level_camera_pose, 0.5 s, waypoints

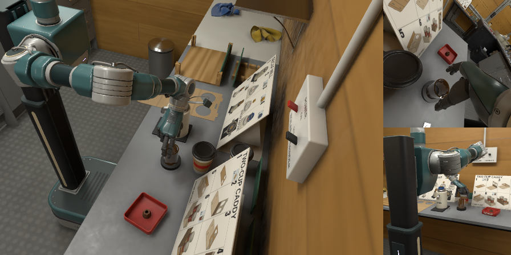R -5 798 675, -1 100 -1, -34 -1 -94, 92, tips 15 -7 125, 24 101 126, 6 100 126, -10 40 66, -22 39 60. Base. Camera 912, 6 72 69, 100 -8 0
R499700419499600499466499406092t500500500i500500500m500500500r500500500l500500500 B500500500

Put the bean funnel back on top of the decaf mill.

R498704419499600499466499406081t500507500i500492500m500493500l501500499
